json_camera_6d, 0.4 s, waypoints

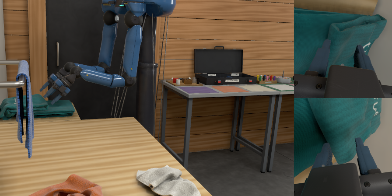R -645 -34 2120, -69 71 -13, -60 -66 -45, 46. L -570 7 1958, -68 72 -13, -60 -66 -45, 46. Base. Camera 1384, 4 -97 -23
{"right": {"position": [-0.645, -0.034, 2.120], "rotation": [0.405, 0.230, -0.885, -0.602, -0.662, -0.447], "gripper": 0.046}, "left": {"position": [-0.570, 0.007, 1.958], "rotation": [0.407, 0.231, -0.884, -0.604, -0.657, -0.451], "gripper": 0.046}, "base": [0.000, 0.000, 0.000]}

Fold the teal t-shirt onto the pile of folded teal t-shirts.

{"right": {"position": [-0.645, -0.008, 2.125], "rotation": [0.416, 0.232, -0.879, -0.547, -0.709, -0.446], "gripper": 0.046}, "left": {"position": [-0.569, 0.033, 1.966], "rotation": [0.411, 0.233, -0.881, -0.547, -0.710, -0.443], "gripper": 0.046}, "base": [0.000, 0.000, 0.000]}
